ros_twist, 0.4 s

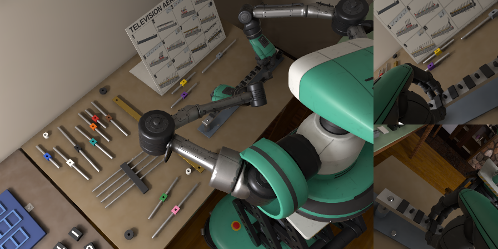R 464 -193 883, -3 0 -100, -96 -26 3, 17, tips 15 31 123, 24 63 125, 6 63 124, -10 43 56, -22 42 51. L 398 56 883, 5 2 -100, -96 -26 -5, 16, tips 15 -32 124, 24 -63 125, 7 -63 124, -10 -43 56, -22 -41 51. Base. Camera -33 507 1835, 40 -27 -87, -56 -83 0

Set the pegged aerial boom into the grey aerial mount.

right_twist: {linear: {x: -0.001, y: 0.001, z: -0.068}, angular: {x: 0.00, y: 0.00, z: 0.00}}
right_gripper: {position: 0.002}
right_thumb: {thumb_x: 0.000, thumb_y: 0.000, thumb_z: 0.000}
right_index: {index_x: 0.000, index_y: 0.000, index_z: 0.000}
right_middle: {middle_x: 0.000, middle_y: 0.000, middle_z: 0.000}
right_ring: {ring_x: 0.000, ring_y: 0.000, ring_z: 0.000}
right_little: {little_x: 0.000, little_y: 0.000, little_z: 0.000}
left_twist: {linear: {x: -0.001, y: 0.001, z: -0.065}, angular: {x: 0.00, y: 0.00, z: 0.00}}
left_gripper: {position: 0.002}
left_thumb: {thumb_x: 0.000, thumb_y: 0.000, thumb_z: 0.000}
left_index: {index_x: 0.000, index_y: 0.000, index_z: 0.000}
left_middle: {middle_x: 0.000, middle_y: 0.000, middle_z: 0.000}
left_ring: {ring_x: 0.000, ring_y: 0.000, ring_z: 0.000}
left_little: {little_x: 0.000, little_y: 0.000, little_z: 0.000}
cmd_vel: {linear: {x: 0.000, y: 0.000}, angular: {z: 0.000}}
